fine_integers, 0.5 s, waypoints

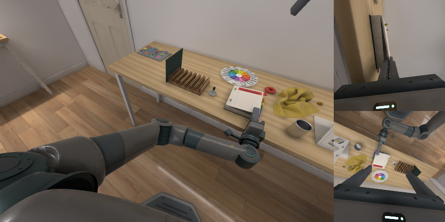R 555 -199 435, 27 18 -94, -3 98 18, 128. L 646 -248 44, 98 -22 0, 2 9 100, 3. Base. Head 19 49. Camera 129 23 510, 62 21 -76, 32 -95 0
55483,-19929,43518,-79,28517,2687,12800,64583,-24809,4447,12433,10972,9721,309,0,0,0,3292,8544

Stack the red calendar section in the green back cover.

55474,-19913,43525,-81,28518,2667,12800,63960,-25657,5497,11931,11390,9113,2209,-37,-5,6,3292,8544
